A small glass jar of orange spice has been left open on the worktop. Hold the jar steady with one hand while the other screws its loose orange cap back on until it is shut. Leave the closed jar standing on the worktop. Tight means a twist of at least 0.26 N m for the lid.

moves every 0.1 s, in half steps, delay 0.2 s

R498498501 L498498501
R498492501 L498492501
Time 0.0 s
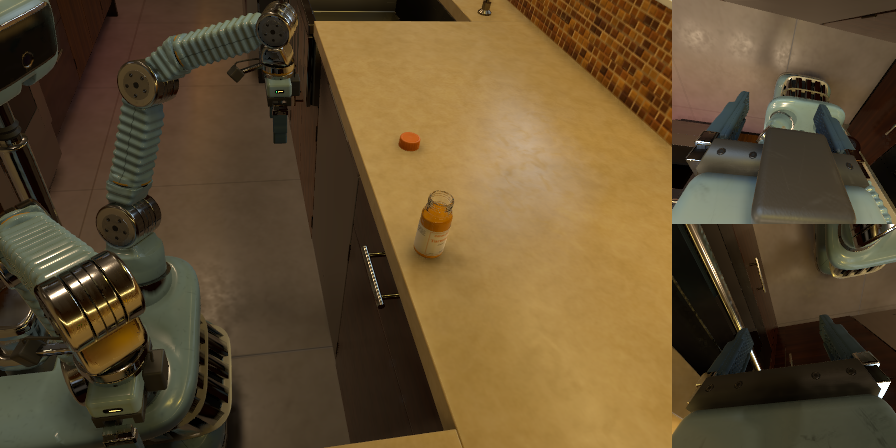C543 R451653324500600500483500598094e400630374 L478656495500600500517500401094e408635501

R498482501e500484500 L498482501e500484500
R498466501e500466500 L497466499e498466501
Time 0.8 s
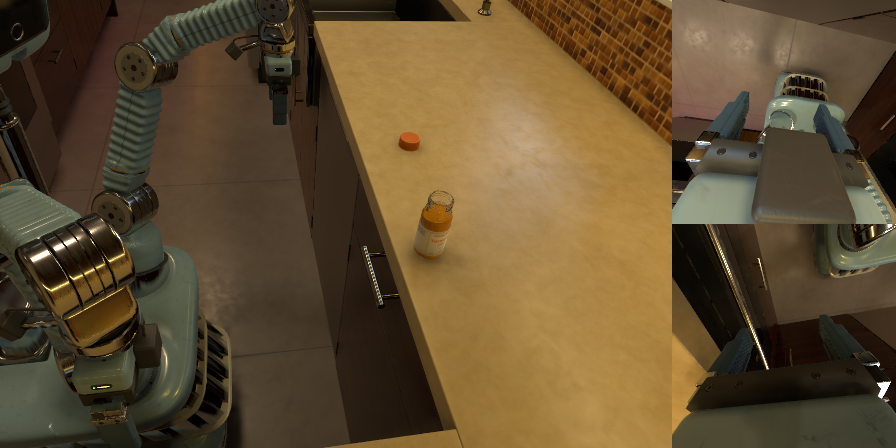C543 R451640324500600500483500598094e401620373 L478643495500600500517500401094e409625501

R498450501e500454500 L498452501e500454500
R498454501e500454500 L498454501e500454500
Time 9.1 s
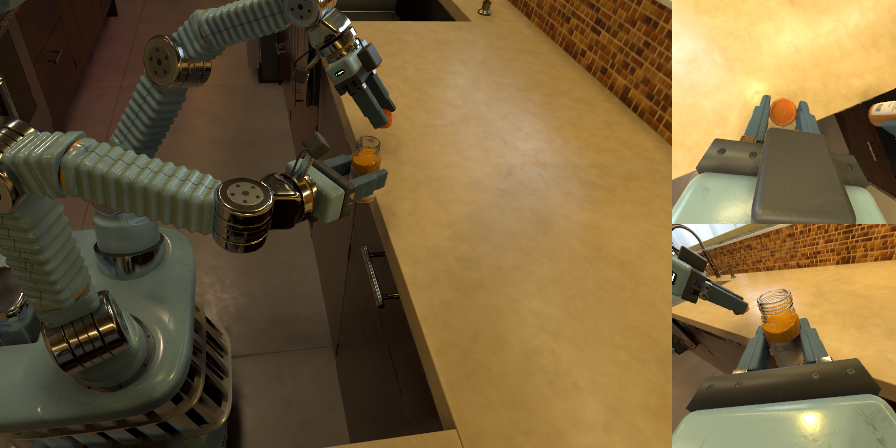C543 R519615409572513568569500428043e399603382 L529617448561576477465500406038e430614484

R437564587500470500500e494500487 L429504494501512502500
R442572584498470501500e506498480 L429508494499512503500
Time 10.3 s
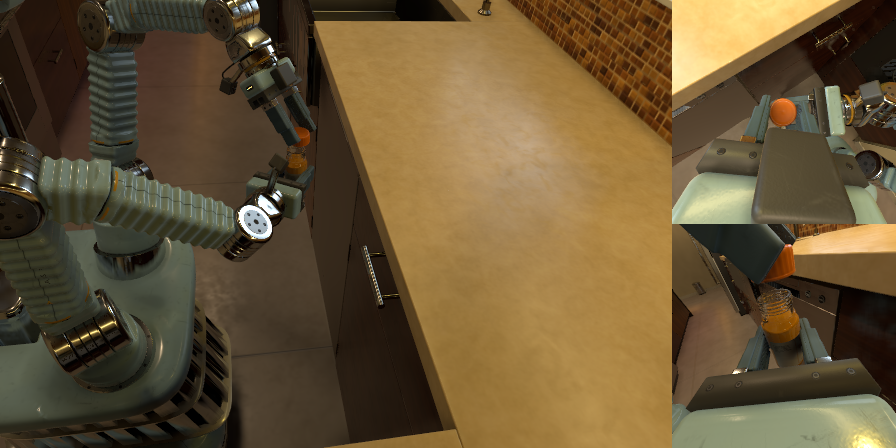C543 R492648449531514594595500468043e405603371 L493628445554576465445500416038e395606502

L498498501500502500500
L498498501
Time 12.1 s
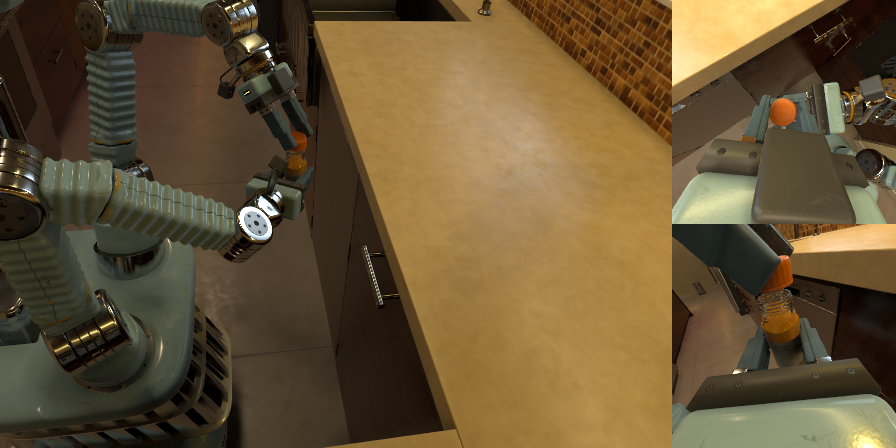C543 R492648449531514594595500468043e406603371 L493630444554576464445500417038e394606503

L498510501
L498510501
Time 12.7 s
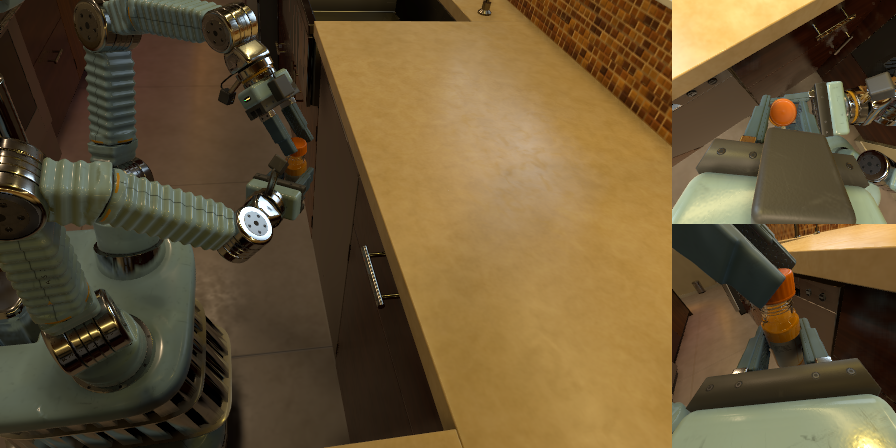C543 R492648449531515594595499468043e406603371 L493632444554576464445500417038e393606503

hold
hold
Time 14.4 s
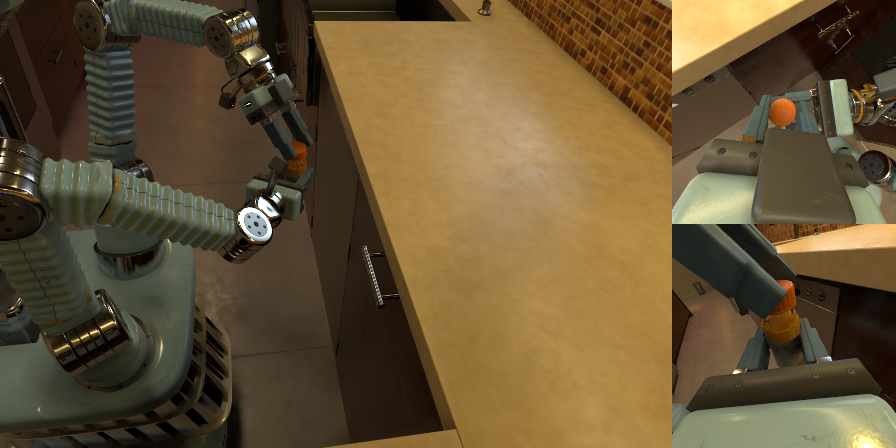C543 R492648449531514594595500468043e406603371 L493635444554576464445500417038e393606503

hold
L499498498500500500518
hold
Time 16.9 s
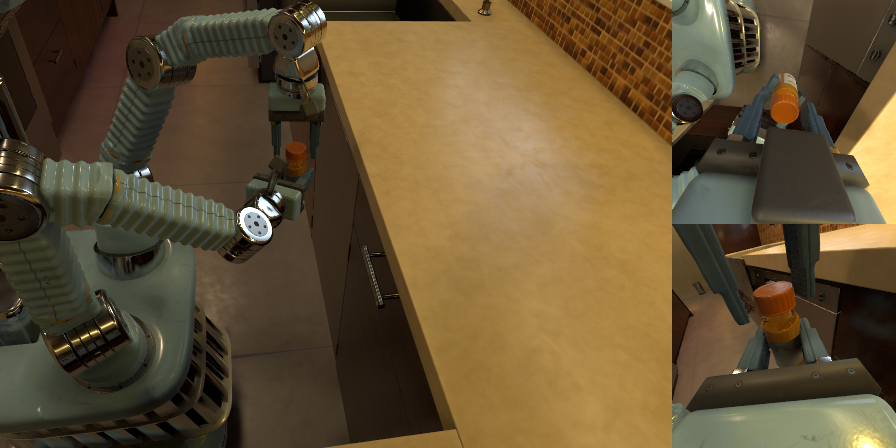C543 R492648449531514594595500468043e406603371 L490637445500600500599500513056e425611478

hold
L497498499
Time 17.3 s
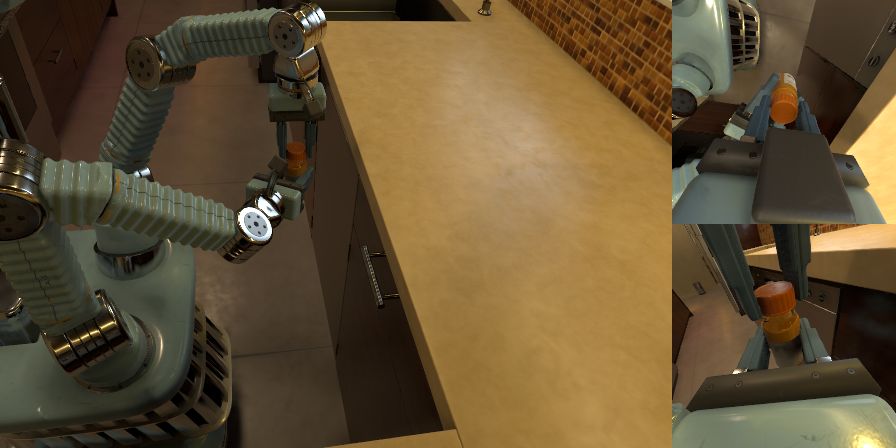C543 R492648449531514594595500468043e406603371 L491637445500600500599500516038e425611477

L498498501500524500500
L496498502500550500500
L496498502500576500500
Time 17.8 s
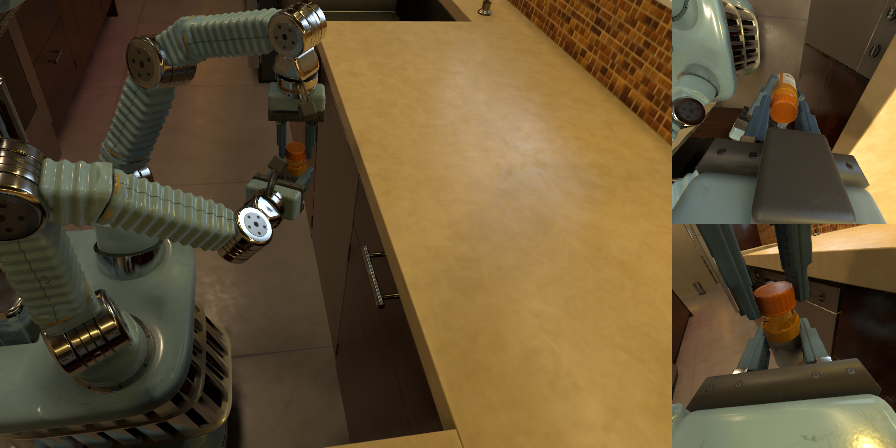C543 R492648449531514594595499468043e406603371 L491637445501600500600499500038e425611478

L497498499500616500500
L496498502500618500500
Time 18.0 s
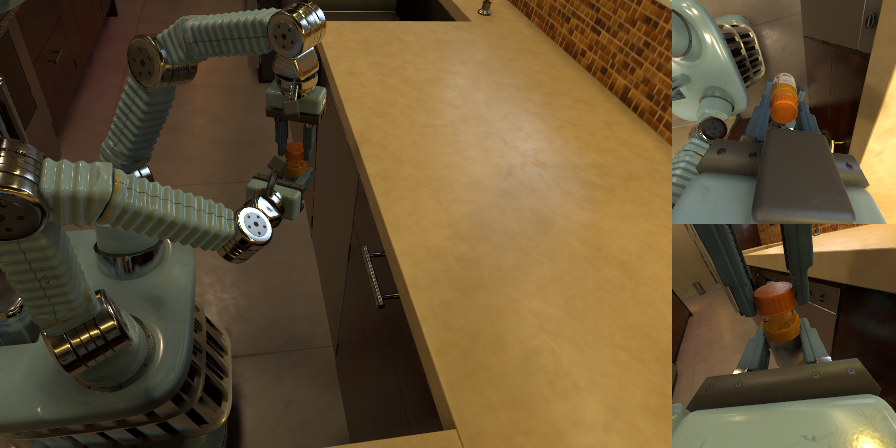C543 R492648449531514594595499468043e406603371 L490637445501600500595499469038e425611479

L498498501500618500500
L498498501500618500500
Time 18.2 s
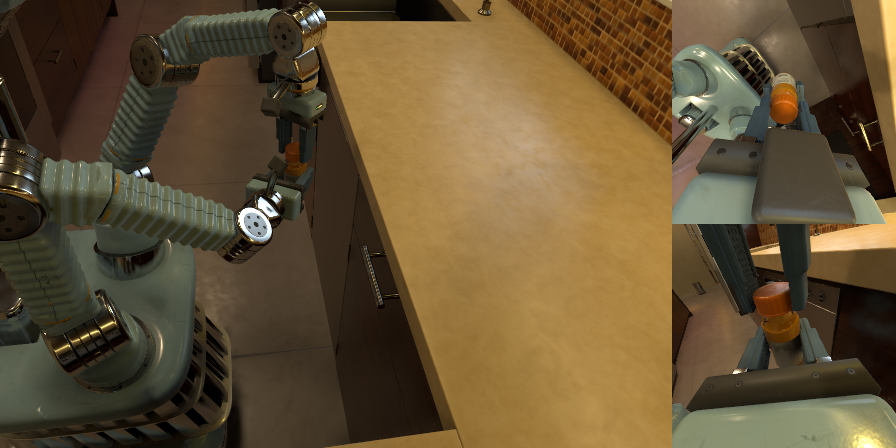C543 R492648449531514594595499468043e406603371 L490637445500600500576500435038e426611480

L497498499499618498500
L497498499499618498500
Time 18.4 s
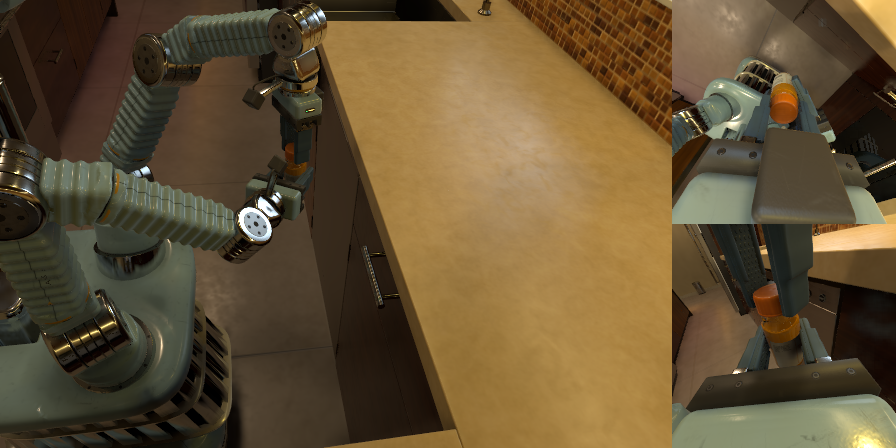C543 R492648449531514594595499468043e406603371 L490637445500600500543500410038e427612481

L497498499499620498500
L497498499500620500500
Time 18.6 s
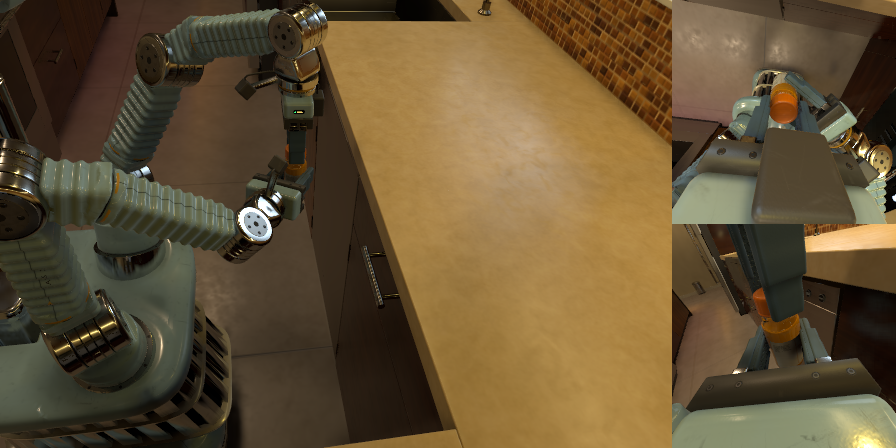C543 R492648449531514594595499468043e406603371 L490637445500600500504500400038e428612482

L497498499500620500500
L497498499500620500500
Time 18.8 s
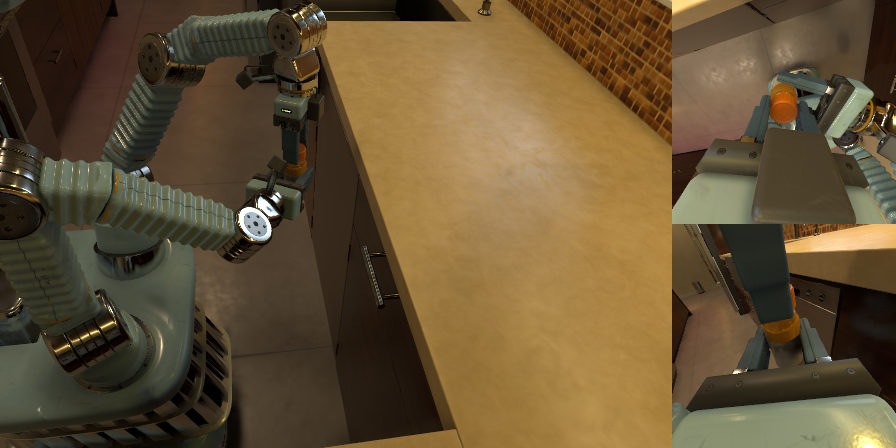C543 R492648449532514594595499468043e406603371 L490637445500600500463500407038e428613483

L497498499499620498500
L497498499497620499500
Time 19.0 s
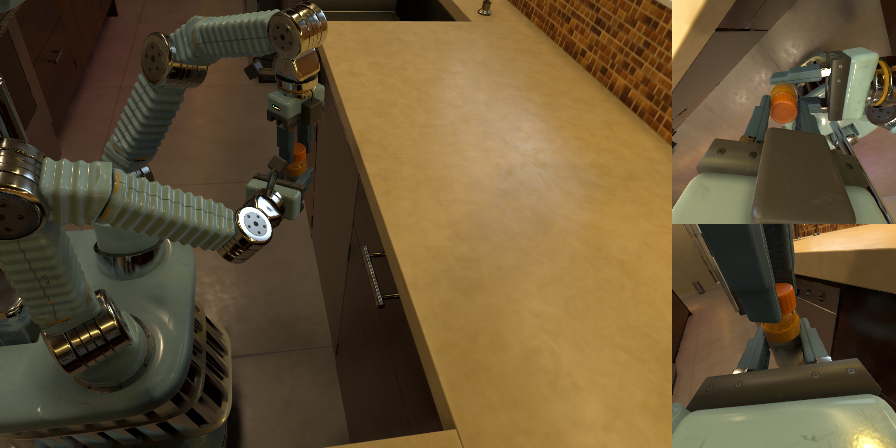C543 R492648449531514594595499468043e406603371 L490637445500600500428500430038e429613483

L497498499498618501500
L497498499500620500500
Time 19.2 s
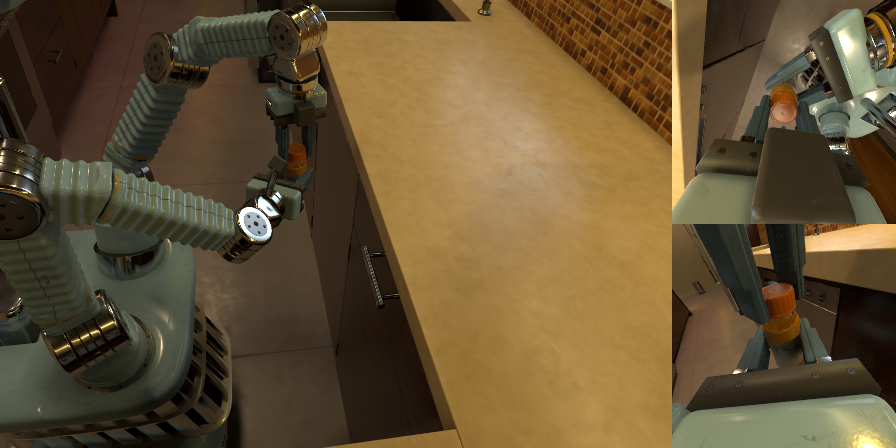C543 R492648449531514594595499468043e406603371 L490637445500600500406501466038e430614484

L497498499500616500500
L497498499498610501500
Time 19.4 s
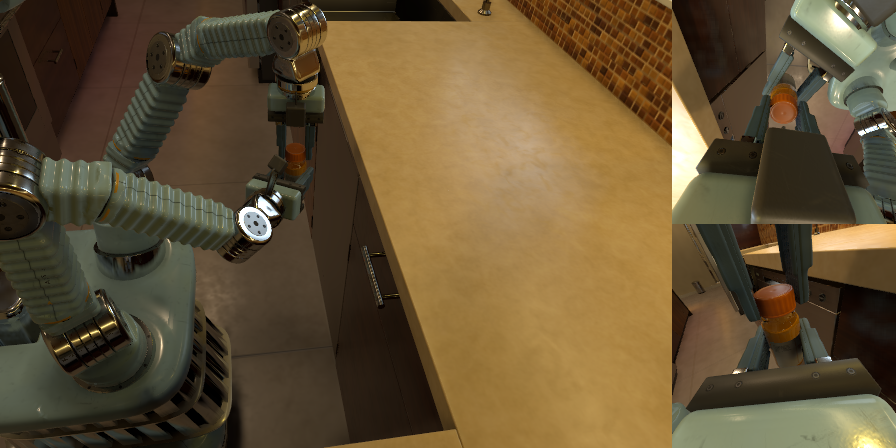C543 R492648449531514594595499468043e406603371 L490638445500600500400500506038e431614485

L497498499498600501500e515510513
L497498499498588501500
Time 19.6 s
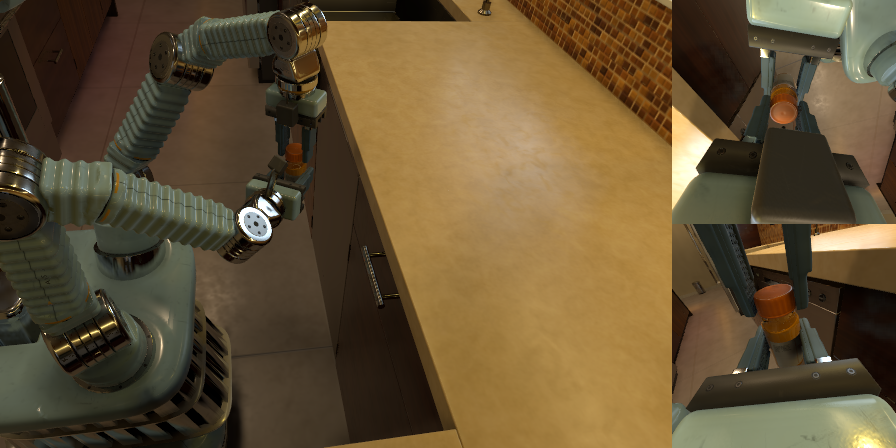C543 R492648449531514594595499468043e406603371 L490638445501600500411500546038e432615486

L497498499498572501500
L497498499498558501500
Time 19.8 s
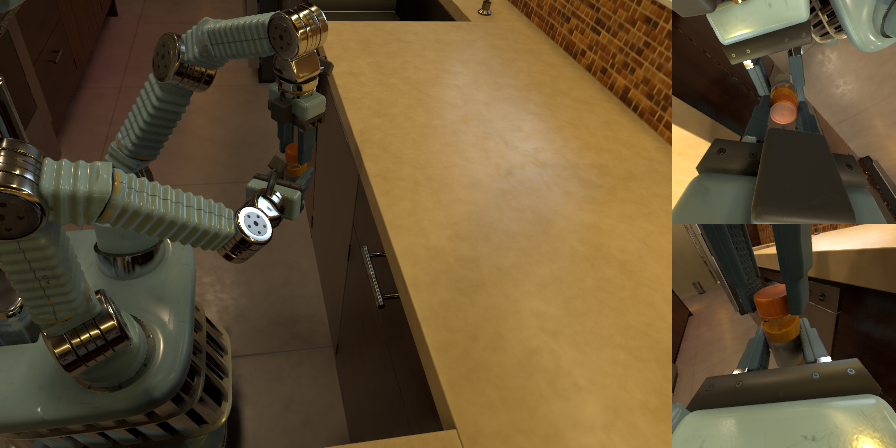C543 R492648449531514594595499468043e406603371 L491638445500600500433500574038e433616487

L496496500500546500500
L496496500500532500500
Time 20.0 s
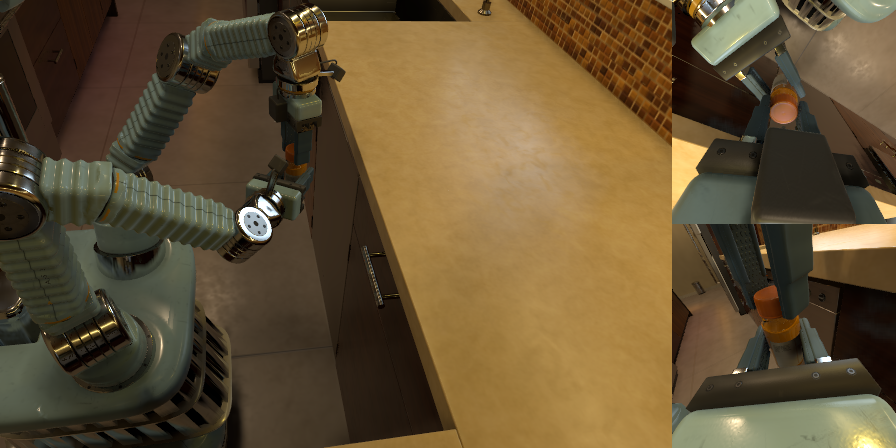C543 R492648449532514594595499468043e406603371 L491638445500600500454500589038e434616488

L496498500498522501500
L497498499498514501500
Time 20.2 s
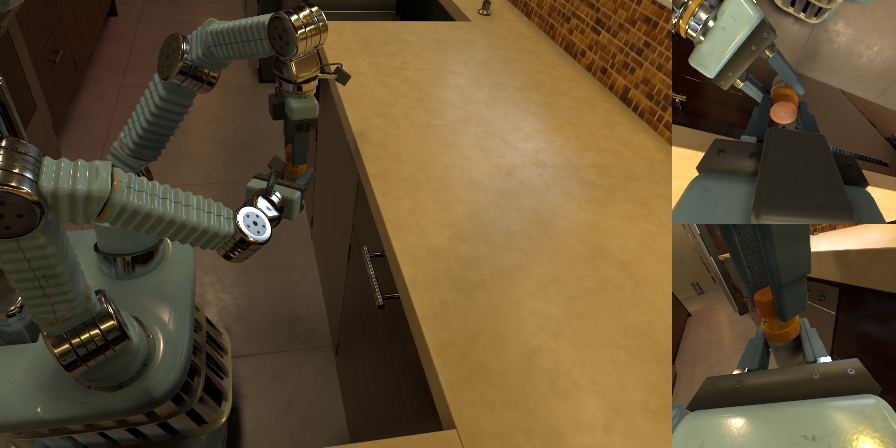C543 R492648449532514594595499467043e405603371 L491638445501600500469500595038e435617488

hold
hold
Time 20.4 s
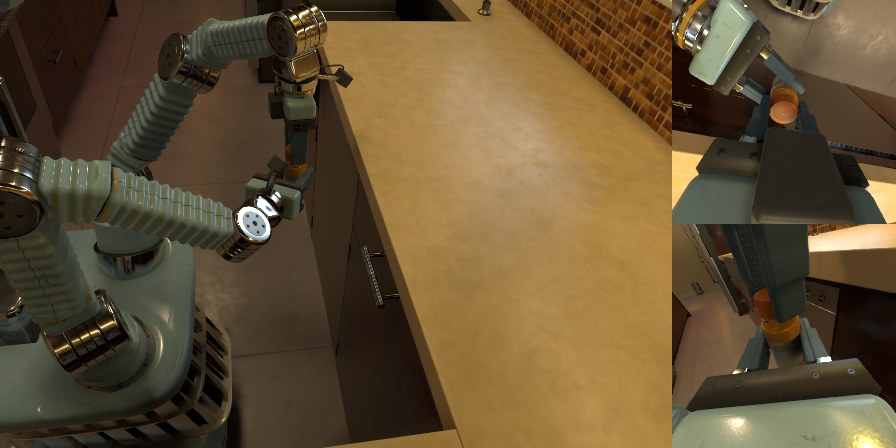C543 R492648449532514594595499467043e405603371 L491638445501600500476500597038e435617489

hold
L496498500500502500518
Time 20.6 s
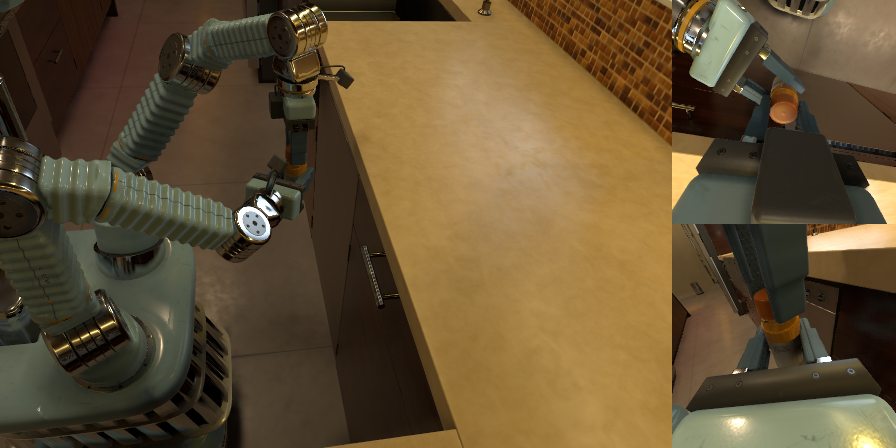C543 R492648449533514594594499467043e405603371 L491638445501600500478500598038e435617489

hold
hold
hold
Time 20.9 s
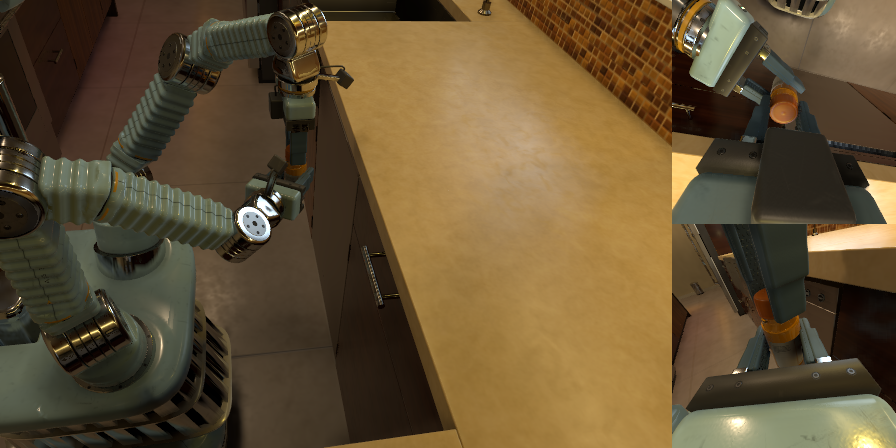C543 R492648449532514594595499467043e405603371 L491638445501600500478500598038e435617489

L498496501
hold
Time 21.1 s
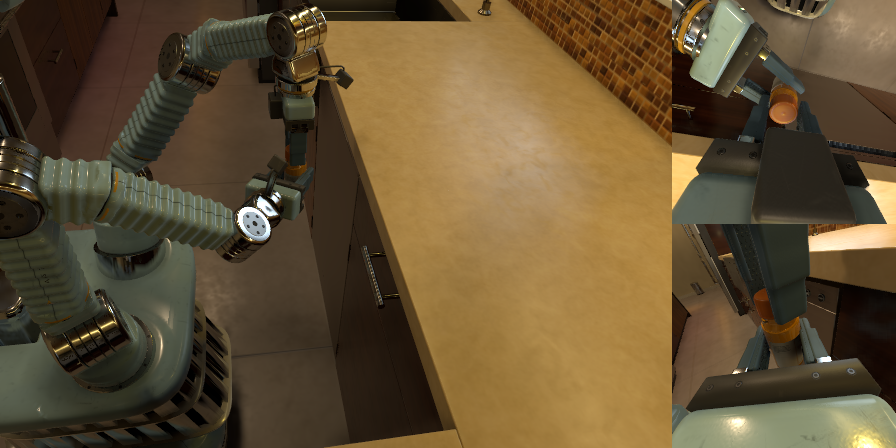C543 R492648449532514594595499468043e405603371 L490638445501600500478500598049e435617489

L498488501500500500514
L497476499e498498477
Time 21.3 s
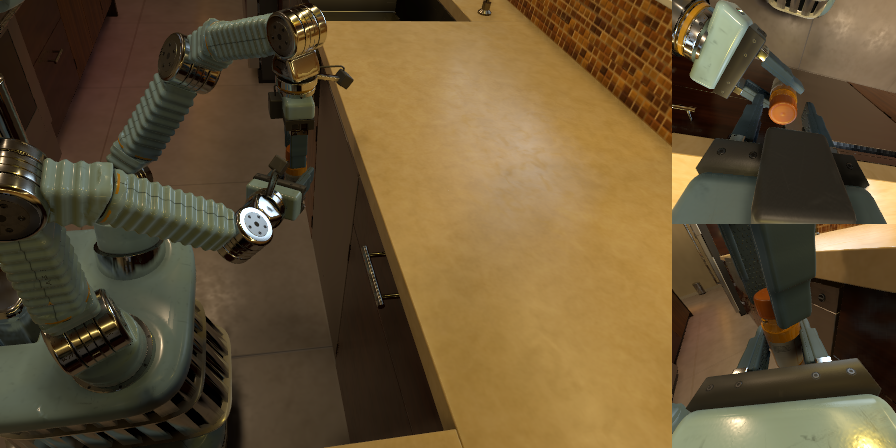C543 R492648449531514594595500468043e406603370 L490638445501600500479500598056e435617489

R500492496 L497462508499500498500e483486468
R507484486500504500500 L495452527498500492500e472480487
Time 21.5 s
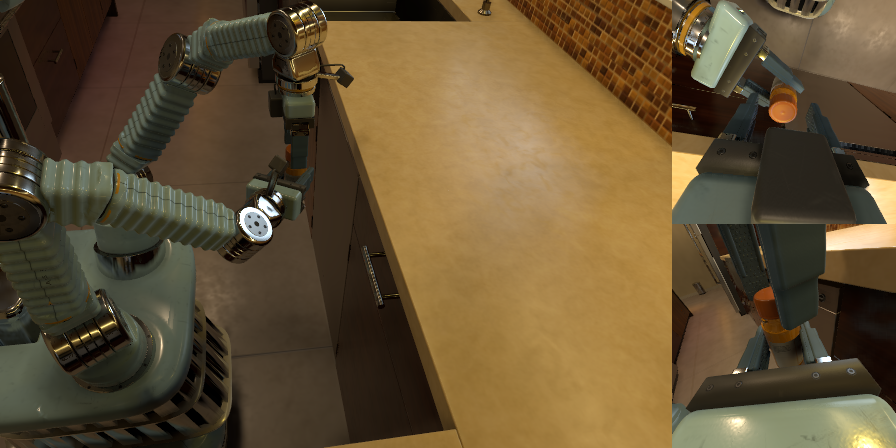C543 R492648449531514594595500468043e406603370 L490636445500600500479500598070e435617488

R518470472500510500500 L492454550498500486524e461480520
R531450452499518498500 L491470570499500483500
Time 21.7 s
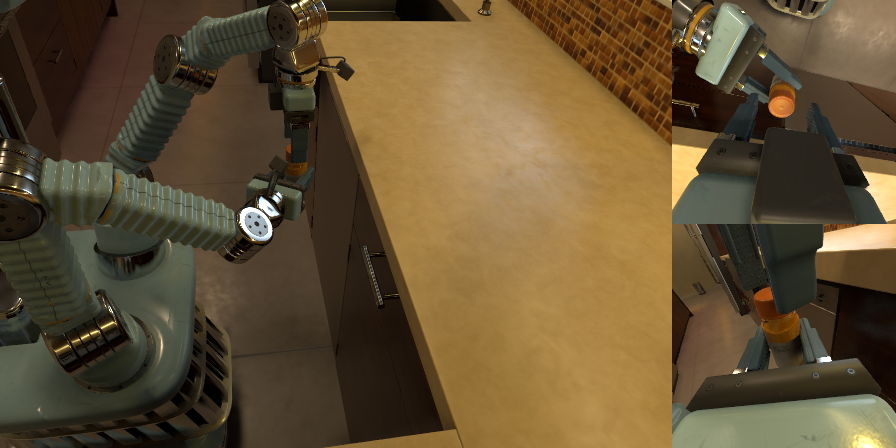C543 R492648448531514594595500468043e406603371 L490633446501600499479501598070e434616485

R541434437499524498500 L488484578499500483500
R547426425500528500500e462502537 L487490572500500485500
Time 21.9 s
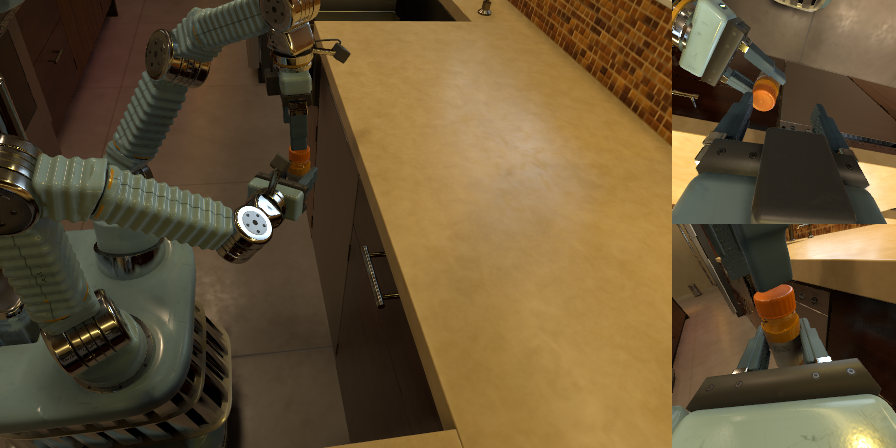C543 R494645445535514592593500464043e404603373 L490629452507600498479503598091e430614487

R551422421503530501500e473502532 L490496560501500488500
R551422421502528499500e484502527 L493496541500500491500
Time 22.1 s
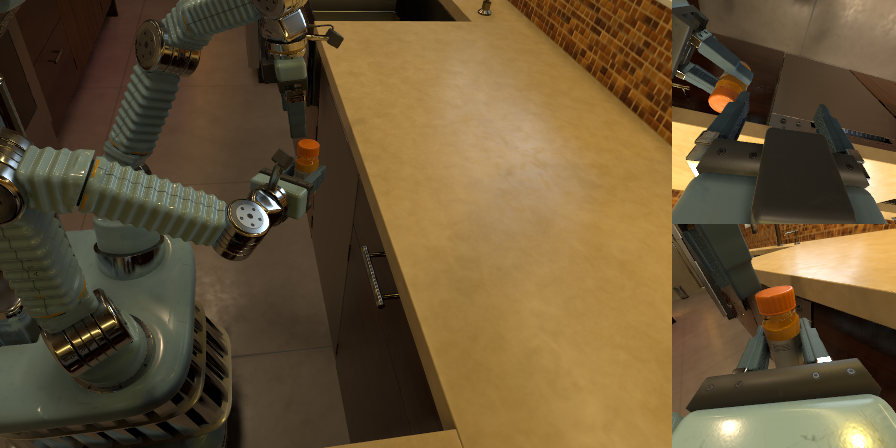C543 R497640440541515590591498459043e399603377 L489627458511599498479505598094e424612493

R551426421502528499500e493500519 L496496524
R555430419502528499500e503500512 L496496511
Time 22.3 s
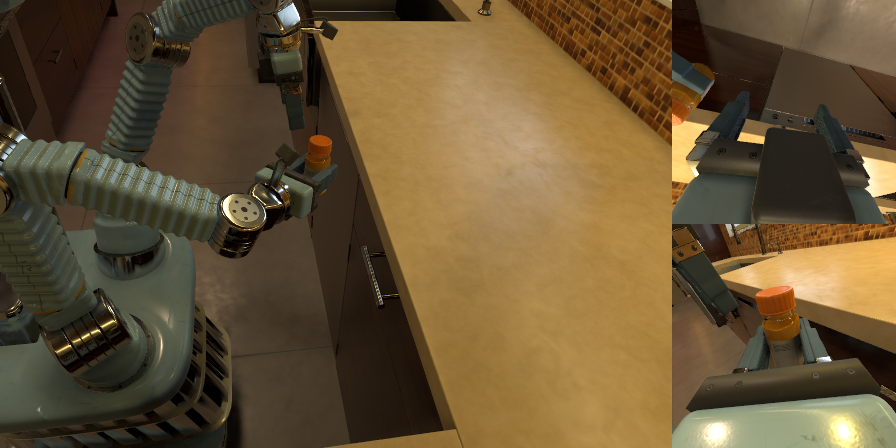C543 R504630430552515584585499448043e396603380 L488627465516599498479506598094e418610497

R560436417500530500500e515498504
R568446415500530500500e529498495
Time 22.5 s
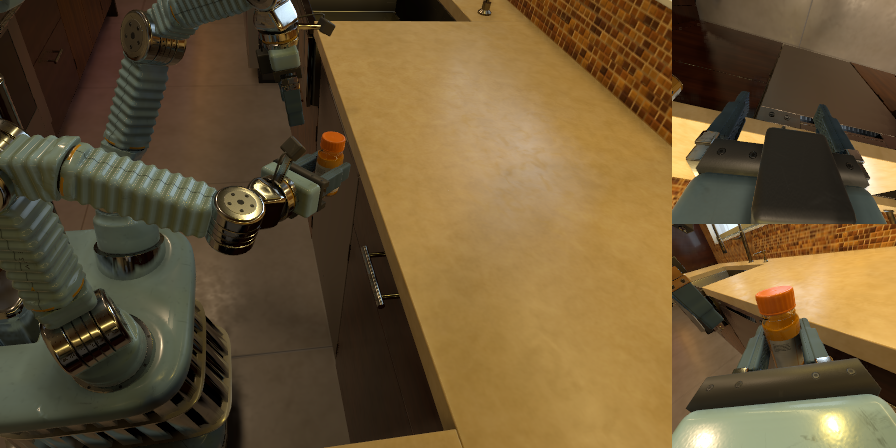C543 R509623422560514579580500440043e395603382 L488627467517598497479506598094e416610499

R575458414500530500500e538496487
R582472415502528499500e546498476
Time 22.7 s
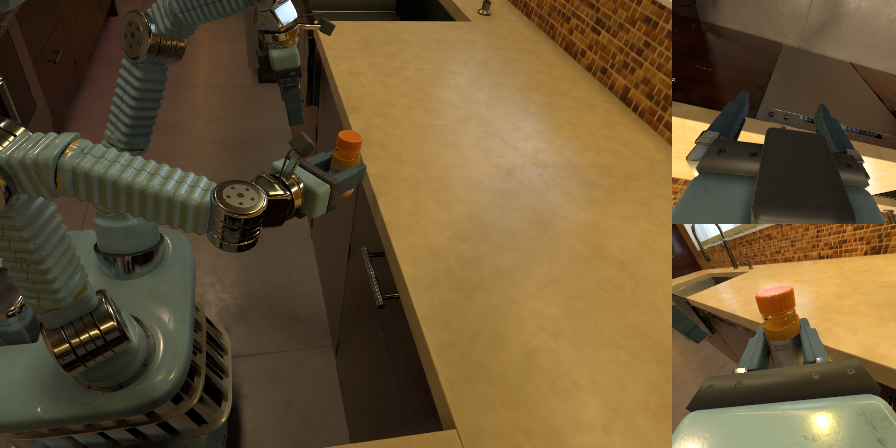C543 R516617414567515573573500432043e396603383 L488627467517598497479506598094e416610499

R585482416501528497500e551498467
R581490422499528498500e549500464
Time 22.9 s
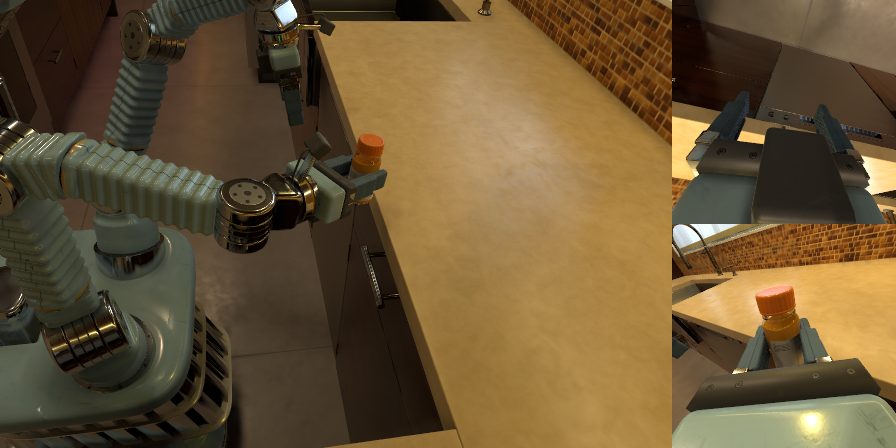C543 R523614405574515566566500425043e400603381 L488627467517598497479506598094e416610499

R573498430500524500500e547502458
R561508443500518500500
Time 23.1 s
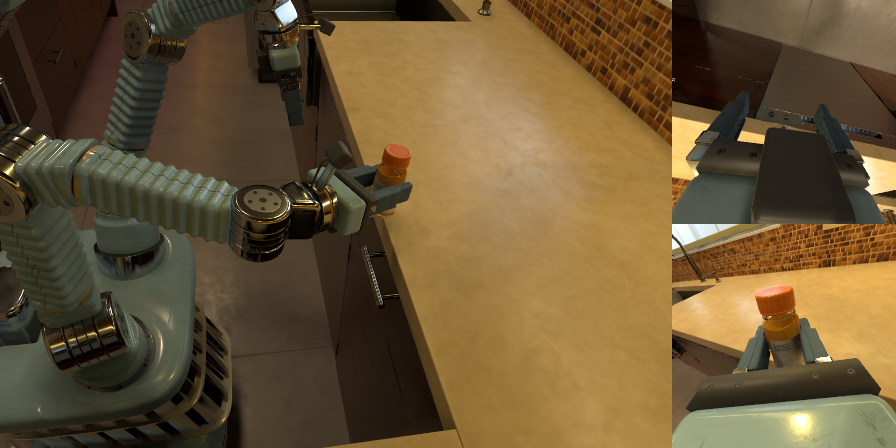C543 R532613397580514559559500419043e405603378 L488627467517598498479506598094e416610499

R547520454501510497500
R530526470
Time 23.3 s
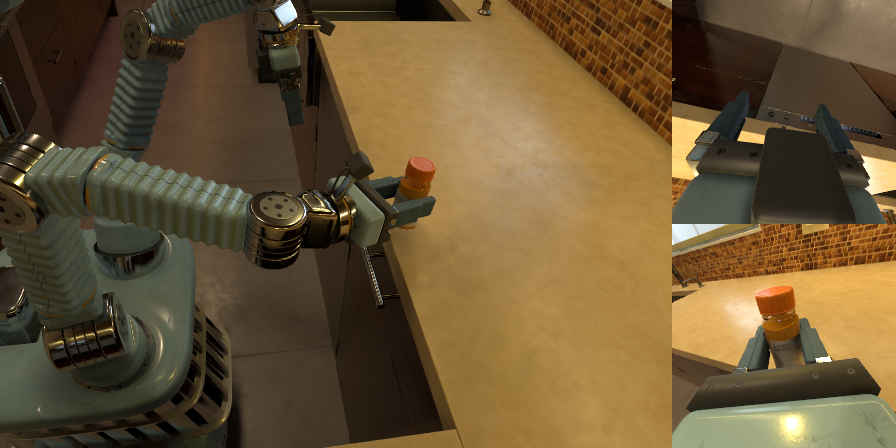C543 R540613390584515552553500415043e410603374 L488627467517598498479506598094e415609499

R518526481500502500500
R509520491 L498496501
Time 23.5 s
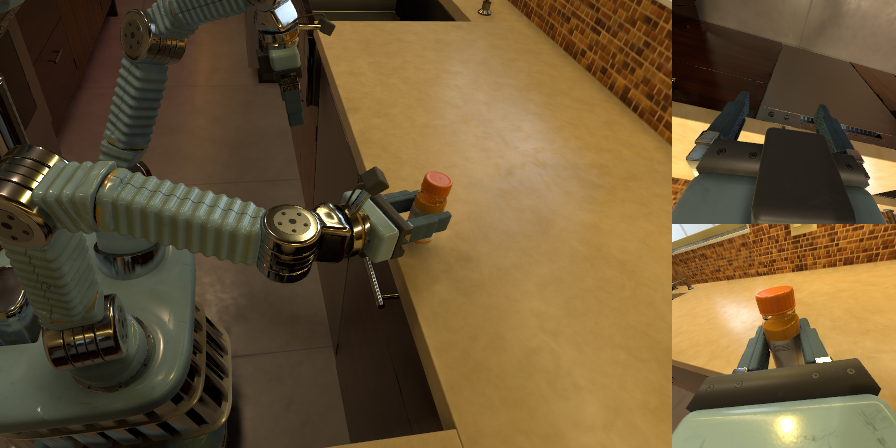C543 R544616386586514550550500414043e414604369 L488627467517598498479506598094e415609499

R503512496
hold
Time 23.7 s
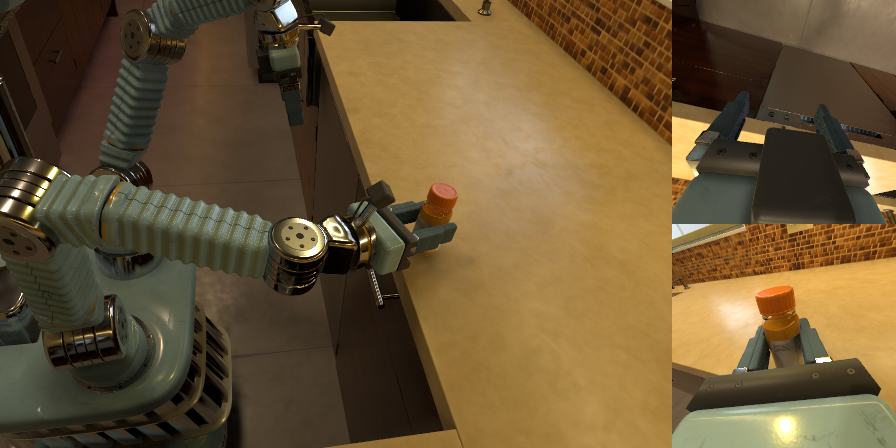C543 R546618384586514549550500413043e416605364 L488627467517598498479506598094e415609499

hold
hold
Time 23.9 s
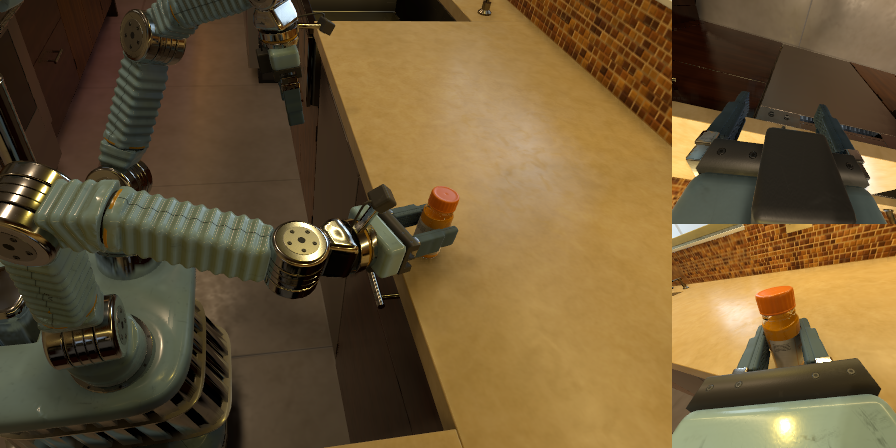C543 R546619384586513549550500413043e416605362 L488627467517598497479506598094e416609499

hold
R498496501500500500500
hold
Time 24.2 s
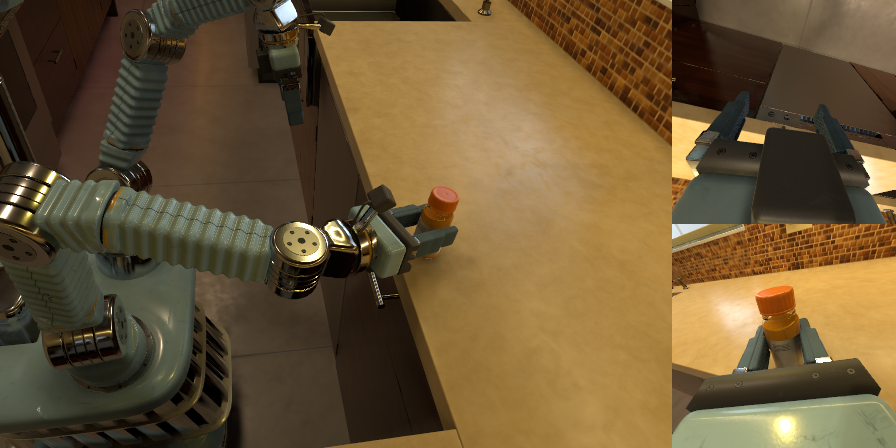C543 R546619384586513549550500413043e416605362 L488627467517598498479506598094e416609499

hold
hold
hold
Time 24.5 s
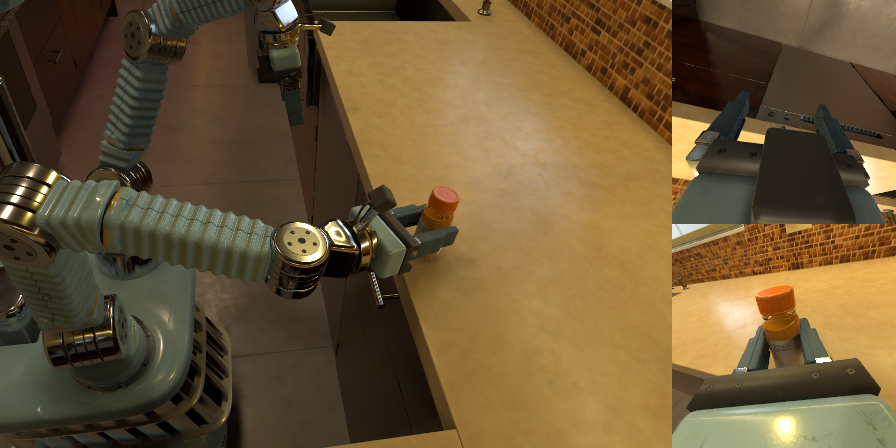C543 R546619384586514549550500413043e416605362 L488627467517598498479506598094e416610499

R498498501500500500518
hold
hold
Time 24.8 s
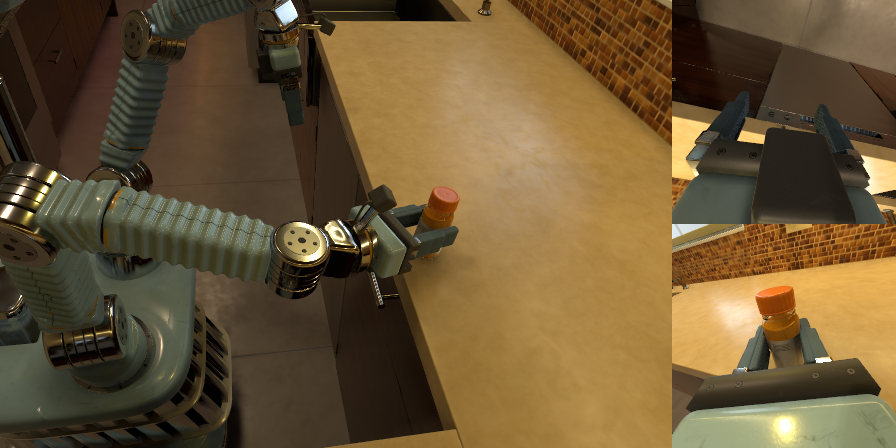C543 R546619384586514549550500413043e416605362 L488627467517598498479506598094e416610499

hold
R489498496500500500534
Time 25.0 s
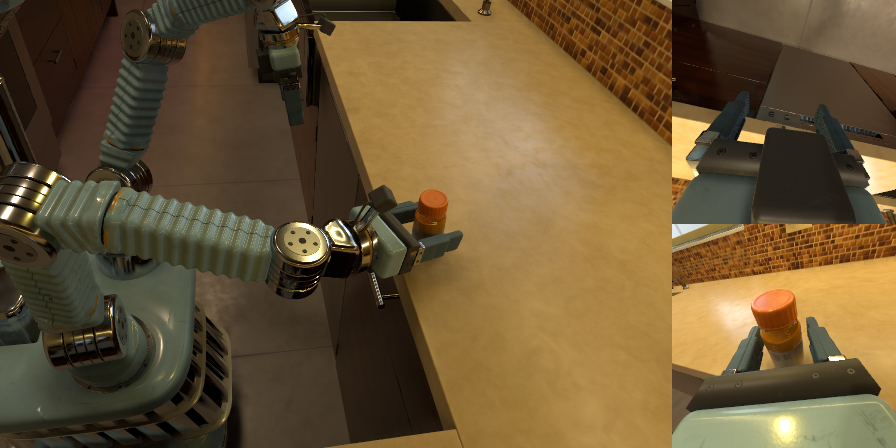C543 R546619384586514549550500413061e416605362 L488627467517598498479506598094e416609499

R477500489
R459496477
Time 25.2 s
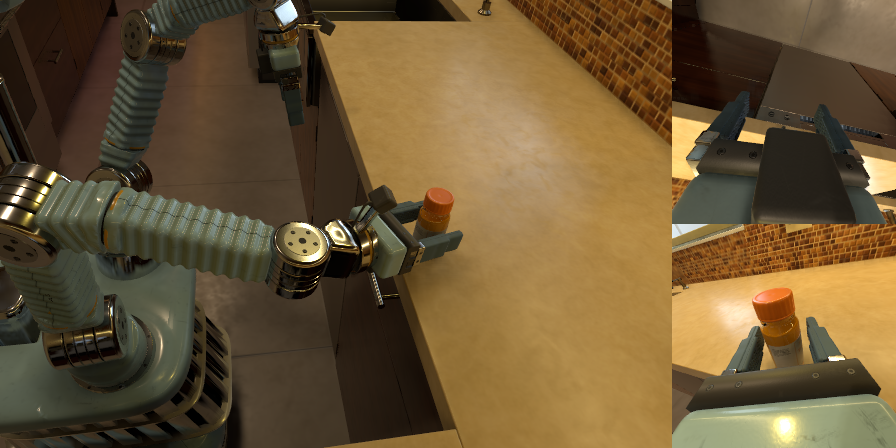C543 R546619384586514549550500413067e416605362 L488627467517598498479506598094e416609499

R437486463
R422474457
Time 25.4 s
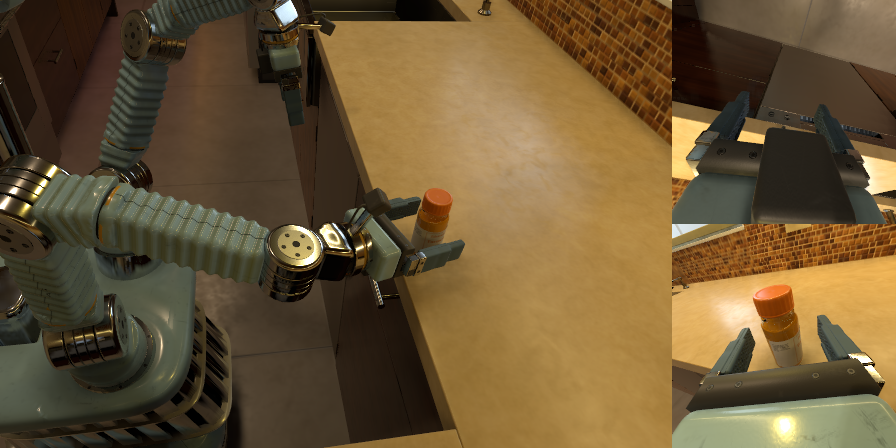C543 R544619382586514549550500413094e415604365 L488627467517598498479506598094e416609499

R423464459e462494560
R441466468e474498543
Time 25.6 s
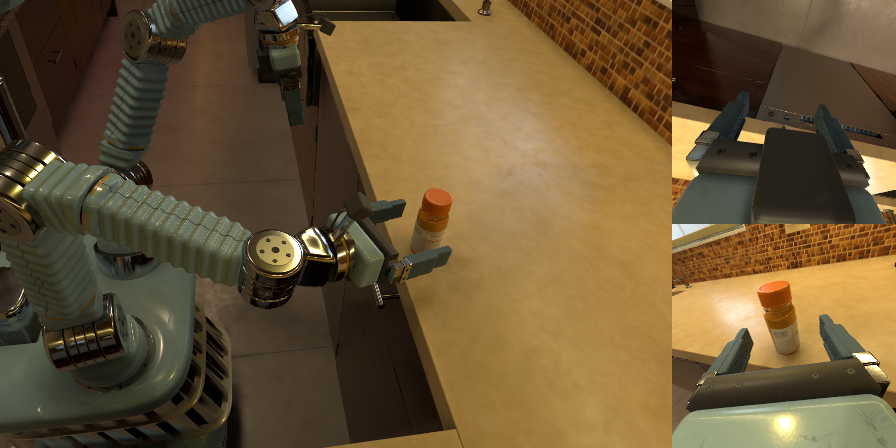C543 R537618378586514549550500413094e411603371 L488627467517598498479506598094e416609499

R461474478
R477484489
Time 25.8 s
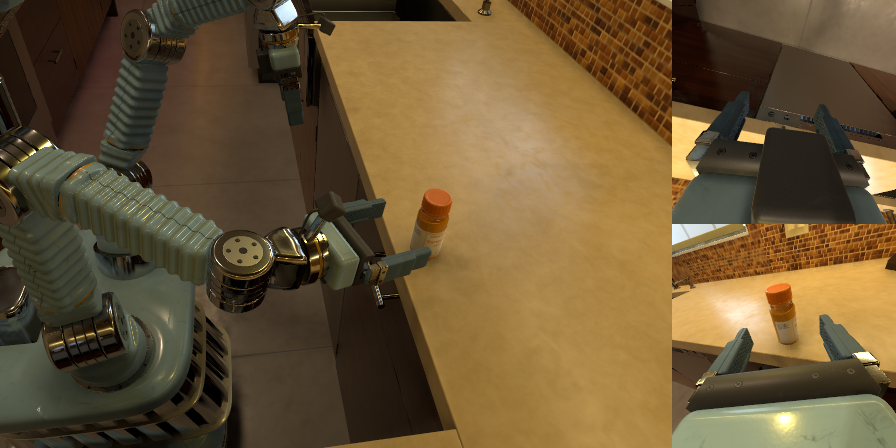C543 R529614374586514549550500413094e407603377 L488627467517598498479506598094e416609499

hold
hold
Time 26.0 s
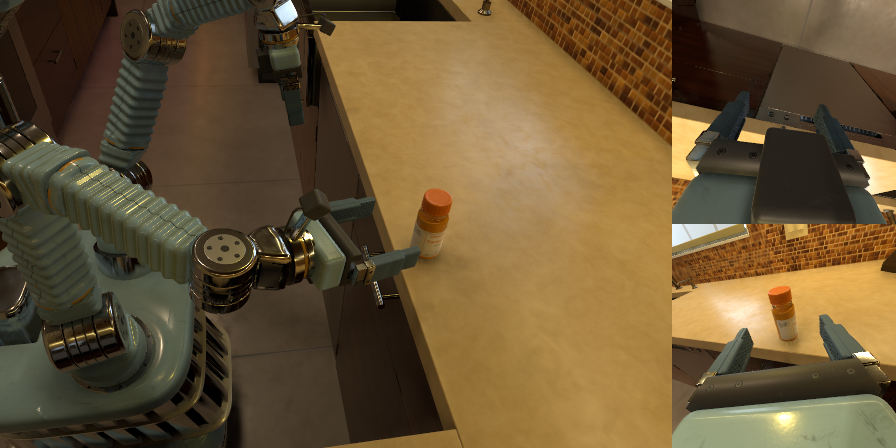C543 R526613373586514549550500413094e405603380 L488627467517598498479506598094e416609499

hold
hold
